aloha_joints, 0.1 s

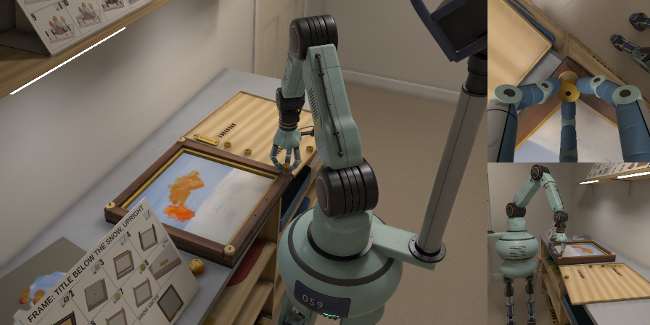R joints 142 43 112 5 30 -156, -390 -279 84, -1 2 -100, 99 15 -1, 21, tips 0 -19 146, 16 9 146, -15 9 146. Torso joints 299. Base. Camera 953 181 1110, -74 -34 -59, -43 90 1
[2.482, 0.755, 1.953, 0.090, 0.526, -2.715, 0.15, 0.000, -0.019, 0.146, 0.016, 0.009, 0.146, -0.015, 0.009, 0.146, 0.299, 0.000, 0.000, 0.000]

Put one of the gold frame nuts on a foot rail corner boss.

[2.481, 0.765, 1.951, 0.091, 0.519, -2.716, 0.04, 0.000, -0.011, 0.142, 0.007, 0.003, 0.141, -0.006, 0.002, 0.141, 0.299, 0.000, 0.000, 0.000]
